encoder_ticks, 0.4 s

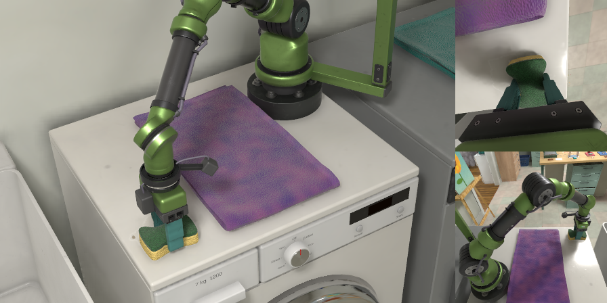R joints 4 49 11 78 -28 64 23, 516 29 22, 0 0 -100, 50 87 0, 47. Camera 1302 676 966, -67 -43 -60, -51 86 -5
2088,2605,2173,2933,1733,2773,2305,47

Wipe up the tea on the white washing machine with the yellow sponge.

2124,2598,2173,2951,1742,2756,2274,45
